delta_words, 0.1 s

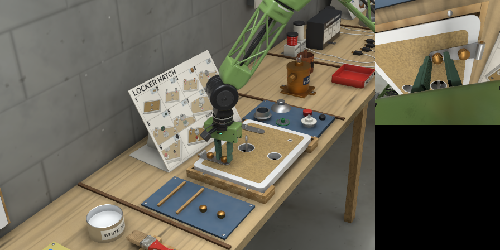R 58 927 1424, 0 100 0, -86 0 50, 28. Base. Camera 979, -3 48 87, 100 7 0

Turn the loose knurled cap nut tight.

R right 0 ccw 20
